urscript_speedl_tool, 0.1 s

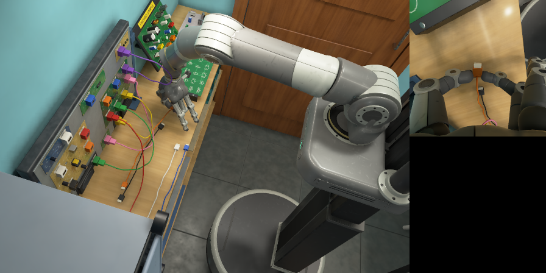R -7 1109 872, 3 100 -3, 75 -4 -66, 13, tips 0 -20 157, 30 106 171, 0 16 160, -30 104 172. Base. Camera 1946, 10 83 56, 99 -11 0

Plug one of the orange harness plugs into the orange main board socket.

speedl(in_tool([0.000, 0.000, 0.000, 0.00, 0.00, 0.00]), a=5)
rq_move(255)
set_thumb([0.000, 0.000, 0.000])
set_index([0.000, -0.019, 0.012])
set_middle([0.000, 0.000, 0.000])
set_ring([0.000, -0.033, 0.005])
set_base([0.000, 0.000, 0.00])
